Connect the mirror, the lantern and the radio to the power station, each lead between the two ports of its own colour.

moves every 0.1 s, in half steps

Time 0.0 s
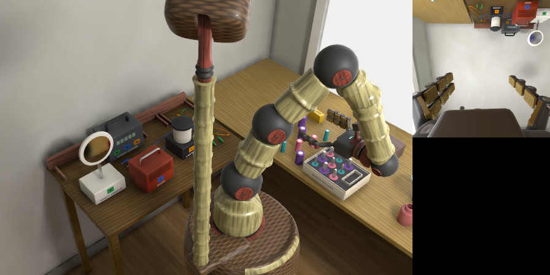C541 R596742551437507578423506437132e582649494

R496498501
B502496500
B508487500
B516474500
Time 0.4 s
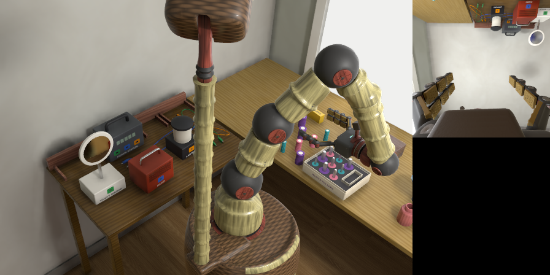C541 R597742553438507578422507437132e583649496

B523462500
R502500512 B528452500
B531447500
B531446500
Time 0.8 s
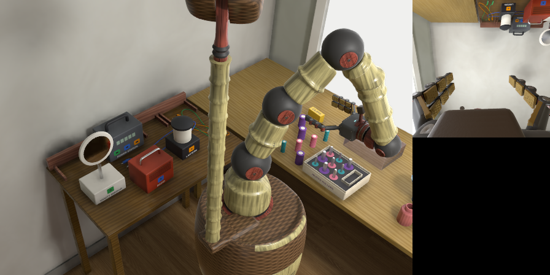C541 R607742576438508578422506437132e592649515

B529449500
B525456500
B520467500
B512480500
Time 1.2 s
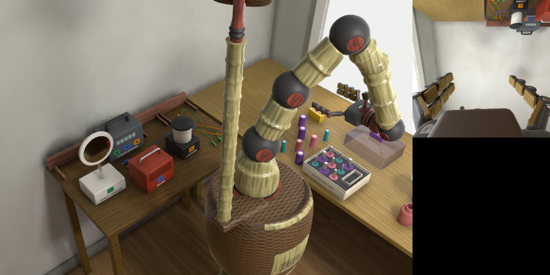C541 R615742593437508578423506437132e600649534

hold
hold
hold
hold
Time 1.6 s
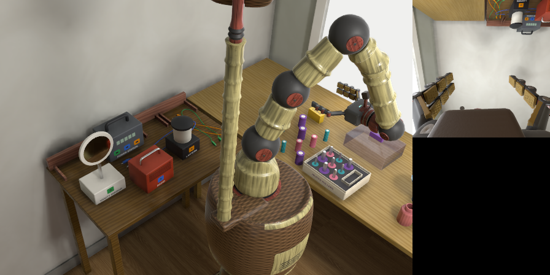C541 R614742592437507578423507437132e601649536

hold
hold
hold
hold
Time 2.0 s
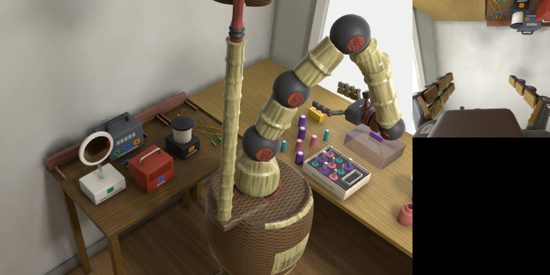C541 R615742594437507578423506437132e601649536

hold
R498502500
R498512502e504516501
R498524502e500528502
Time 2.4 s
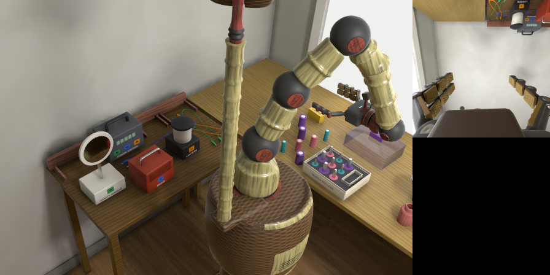C541 R615744593437507578423506437132e602650536

R496536501e498540500
R496542499e502546502
R496552499e511552502
R496552501e511550502
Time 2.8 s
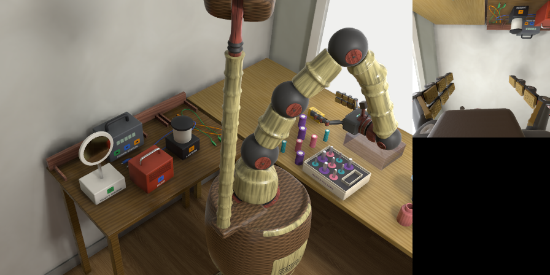C541 R615754593437507578423506437132e602659536

R496546501e506548501
R496538501e498542500
R496538501e498544500
R496540501e500546500
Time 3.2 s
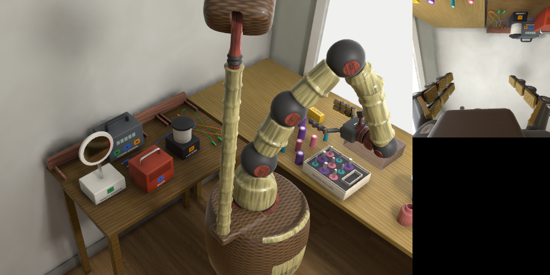C541 R615763593437507578423506437132e603668536

R498542500e502546502
R498542500e504546501
R498540500e502544502
R496540501e500544500
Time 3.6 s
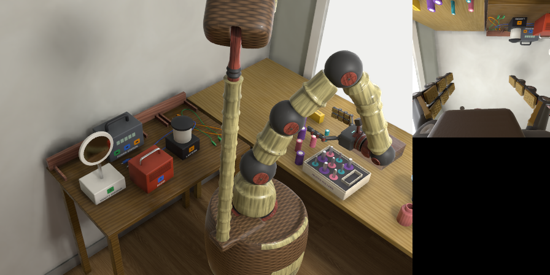C541 R615772593437507578423506437132e603677536

R496542501e500544500
R496540501e500544500
R498540500e502544500
R498540500e502544500
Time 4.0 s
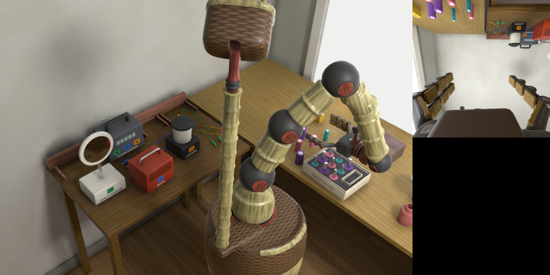C541 R615781593437507578423506437132e603686536

R496540501e502544500
R496538501e500542500
R496530501e494538499
R498520498e492530499
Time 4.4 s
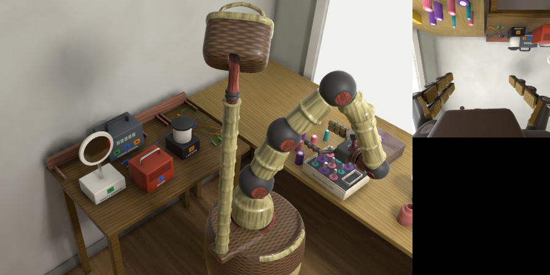C541 R615789594437507578423506437132e602695536

hold
hold
hold
hold
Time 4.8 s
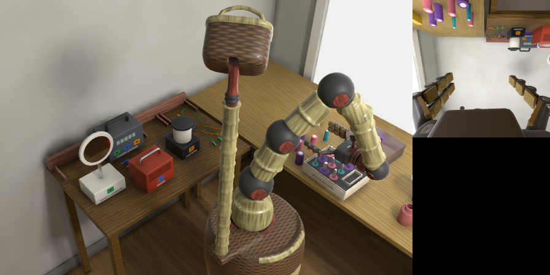C541 R615789593437507578423506437132e601696536

hold
R490506510503498483460
R479516518506498468460
R467526530507498460460
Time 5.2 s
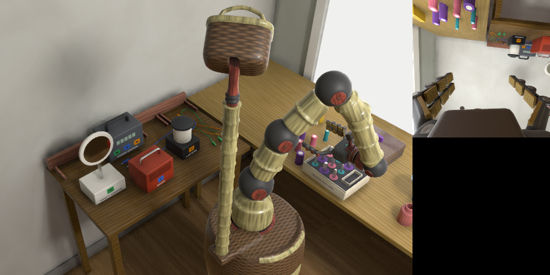C541 R613792596438514577425519437130e599695537

R462534535505498460500
R457538542503496461460
R454542547503496459460
R448544550503496459460
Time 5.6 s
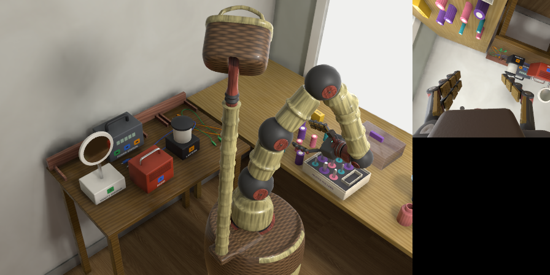C541 R604800605442528576436541435098e591692541

R446546550503496459460
R446548552501496459460
R445548555501494459460
R441548555501492461460
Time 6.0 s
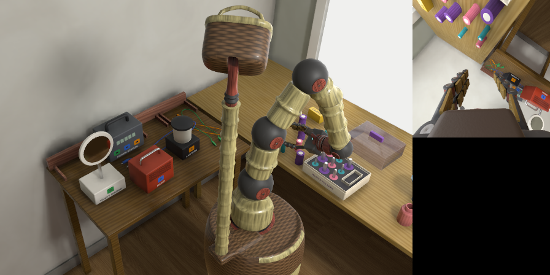C541 R593811616448543574453558433062e582690545

R441548555501492461460e451496519
R441548555501492461500
R441544555501490459500
R439540556501488459500
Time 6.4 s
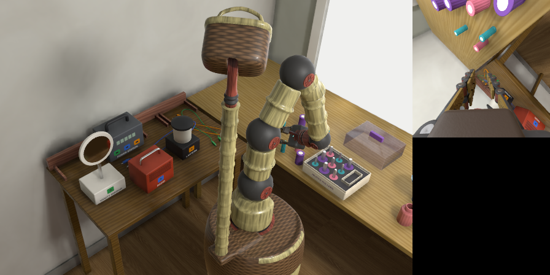C541 R581821629457556571476568431026e573690550

R439540554499486462500
R438538552500486464500
R438536552500484464500
R438530552500482465500
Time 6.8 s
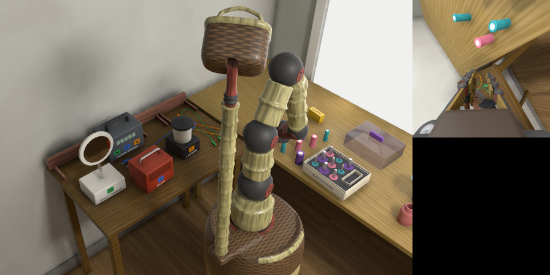C541 R569829640465567565502570429026e565690554

R436526550500480465500
R436522548500478467500
R437518548500476467500
R437514546501474469500
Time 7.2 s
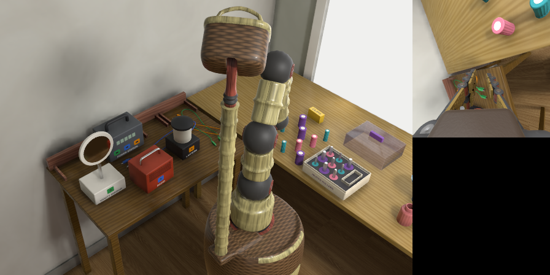C541 R556835651472575560530566431026e559692559

R437508546501472471500
R436504542499470474500
R436502542499470474500
R436500540500468476500
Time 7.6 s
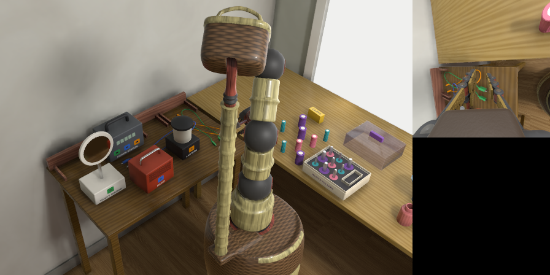C541 R543836660475581553556557439026e553693565

R437498536502466477500
R439496535502466479500
R439496533503466481500
R439496533501464484500
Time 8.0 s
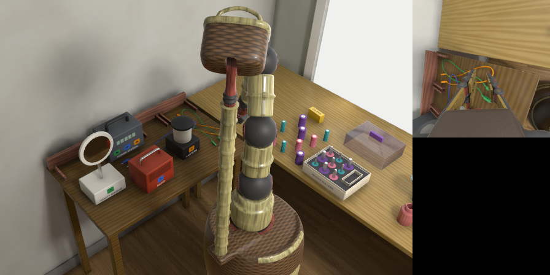C541 R530836668475584548576547456026e548693572

R441496531501464484500
R441496531501464486500
R441496531501462486500
R441498531501462486500
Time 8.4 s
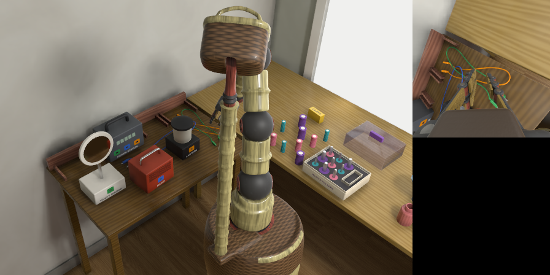C541 R518837675473587541590538478026e544694579

R441498531501462486500
R440498529501462486500
R441496531499462486500
R441496531498464486500
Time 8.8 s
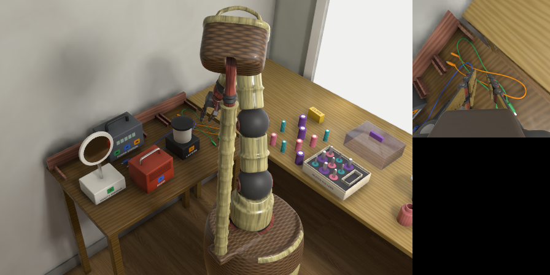C541 R506837682473590533596528503026e538697587

R441498531496464487500
R443500531496462487500
R443500531496462487500
R443498531494464487500
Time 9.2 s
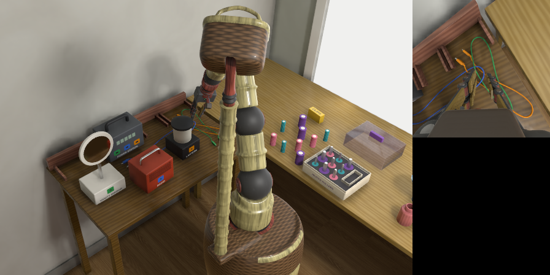C541 R494838689475594523594519527026e532703594

R443498531492464487500
R446500528492462487500
R448502528492462489500
R450502527490462490500
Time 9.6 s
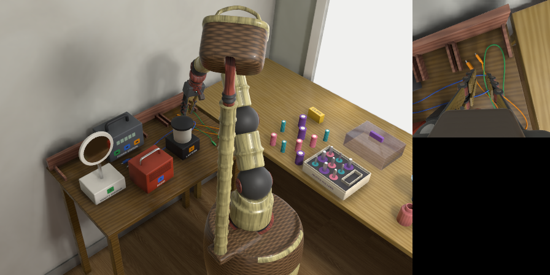C541 R483838695479597510585513550026e525711603

R454504525490464492500
R457506522490464492500
R461506519488462492500
R466510516489462494500
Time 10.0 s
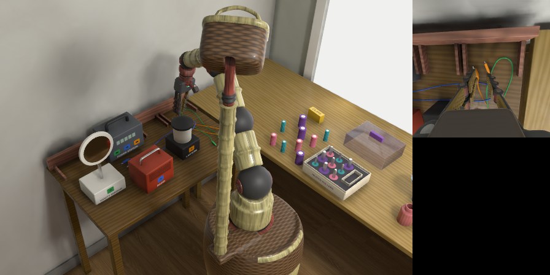C541 R474840700485599496570513570026e518722613

R470514514489462494500
R477516508489462496500
R486516502489464496500
R496512499494478499500
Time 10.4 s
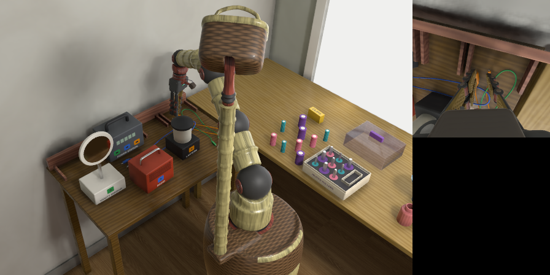C541 R470844702491598485551517584026e513735620

hold
hold
hold
hold
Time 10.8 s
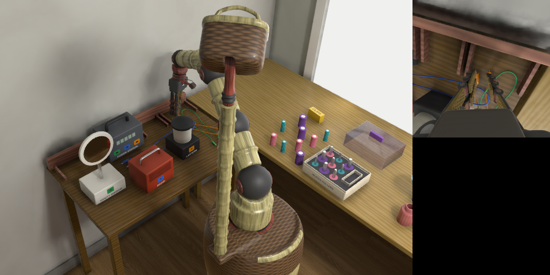C541 R470844702491598485550518585026e512736621

hold
R500496498
hold
hold
R502484498500500500540
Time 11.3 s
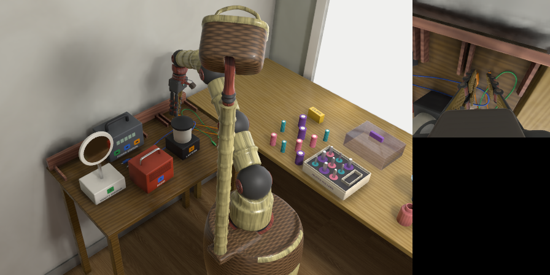C541 R470844702491598485550518585026e512736621

R502474498
R500476498
hold
hold
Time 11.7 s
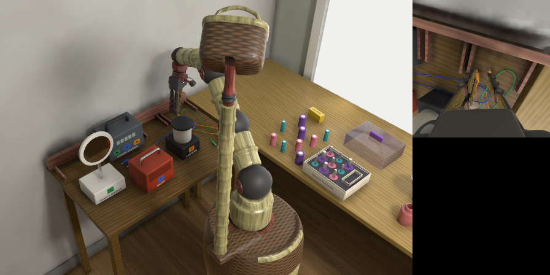C541 R470841702491598485550518585032e512735620

hold
hold
hold
hold
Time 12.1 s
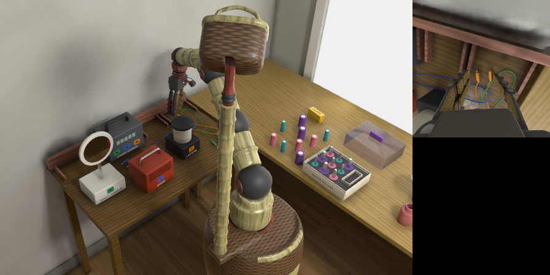C541 R470841702491598485550518585066e512735620

hold
R502496498
hold
hold
R501494496
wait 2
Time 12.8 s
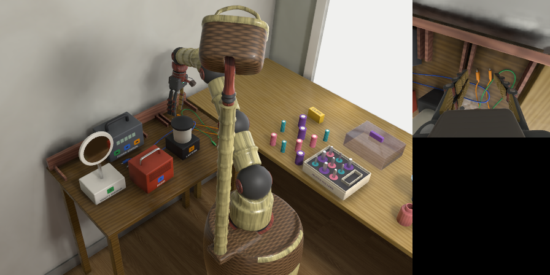C541 R470841702491598485550518585066e513734620

hold
R513508479500494500460
R522518466500490500500
R519514470500492500500
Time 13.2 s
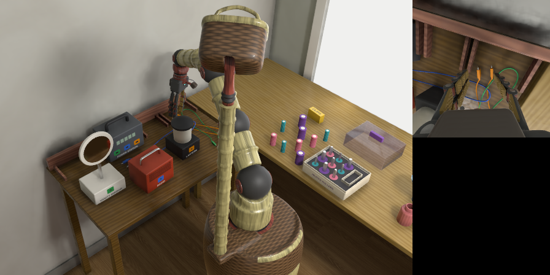C541 R472843699491598484547518587066e513732619

R508502486
hold
hold
hold
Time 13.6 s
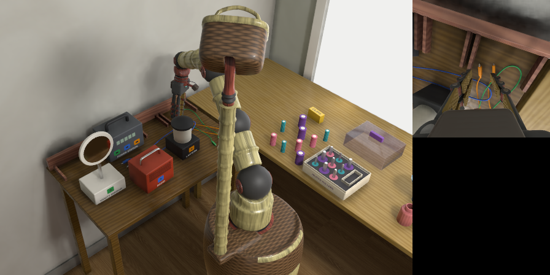C541 R473844697492598484546518587043e514731618

hold
hold
hold
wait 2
R502502498502502500496
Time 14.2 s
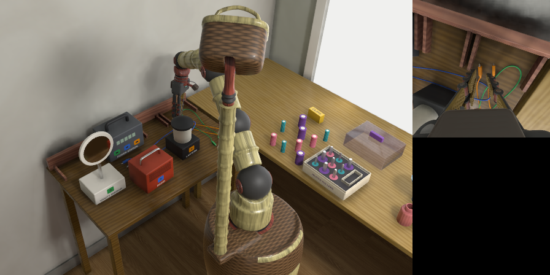C541 R473844697492598484546518587026e514731618

R501508496
R501516494500502500500
R499520494
R499522494
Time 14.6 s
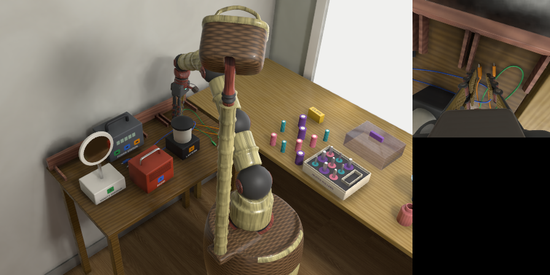C541 R473847697491598485547518587022e513732619

R499518494
hold
hold
R500496498
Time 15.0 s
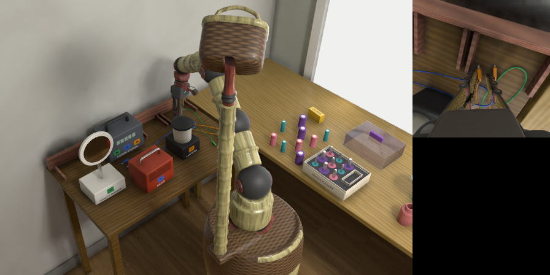C541 R473850696491598485547518587022e513733619

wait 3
R502498498
R500500498
R500500498
hold
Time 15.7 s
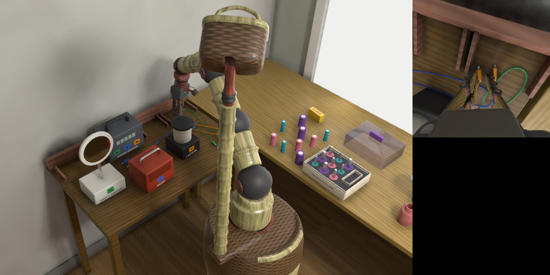C541 R473851696491598485547518587022e513733619

hold
R501500496
R501502496
hold
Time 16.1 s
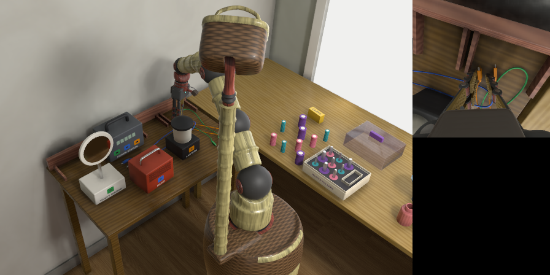C541 R473851696491598485547518587022e513733619

R500500498
hold
hold
R498500498
R496500499500500500478
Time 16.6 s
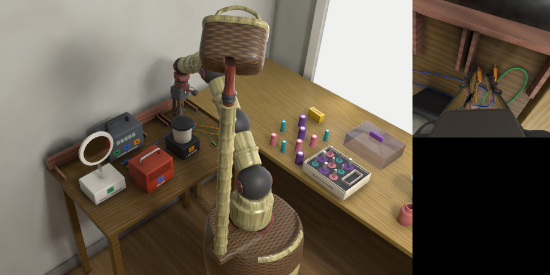C541 R473851696492598485547518587022e513734620

hold
hold
R500500498
hold
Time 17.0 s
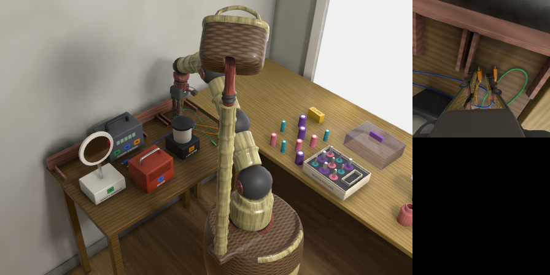C541 R472851697492598484547518587019e512734620

hold
hold
hold
R502496498
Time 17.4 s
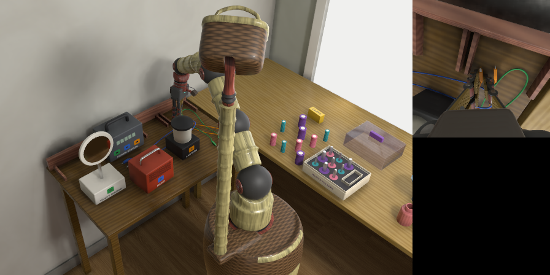C541 R472851697492598484547518587008e512734620

hold
hold
hold
R492470489502504502500
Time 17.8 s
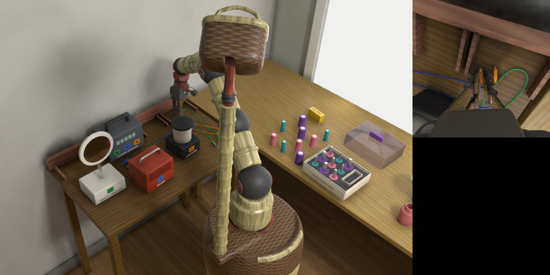C541 R472851697492598484547518587008e512734620

R478444480505510503500
R454438458505514503500
R433458435502514502500
R419482425498516498500
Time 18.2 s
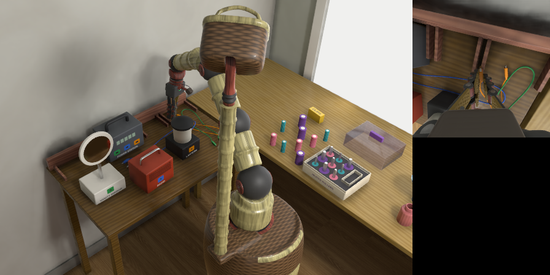C541 R464842689489599488554516583008e511725612

R419498425496518499500
R439526442496520499500
R465544462496520499500
R487542484
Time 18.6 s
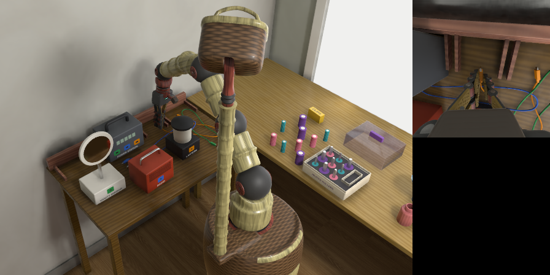C541 R451847677489599487565517574008e504724607

R497526494498506500500
R502514500
R504506499502500502528
hold
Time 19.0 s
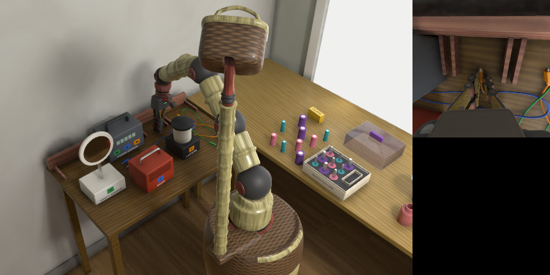C541 R450851677488598487566517573008e503726608

R502496498500500500500
hold
hold
hold
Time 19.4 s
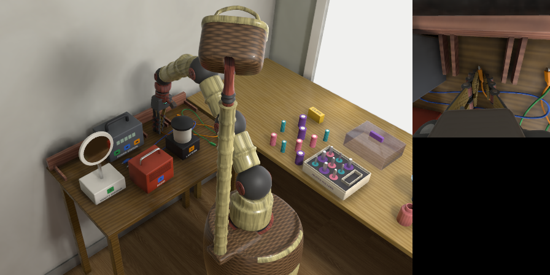C541 R450851677488598487566517573018e503726608

hold
hold
hold
hold
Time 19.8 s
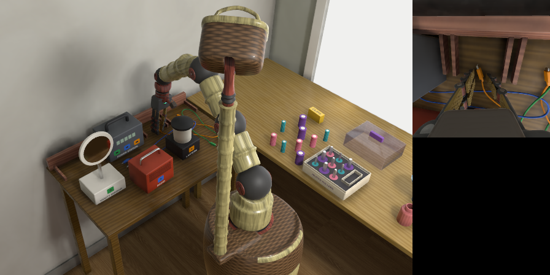C541 R450851677488598487566517573035e503726608

hold
hold
R501490496511494494500
R501482492522488486500
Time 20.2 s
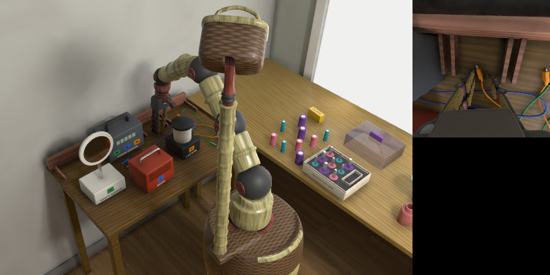C541 R450851677491599491565512575035e502725607

R496478489527486483500
R496482491527486481500
R499490494527486481500
R499492496525486481500
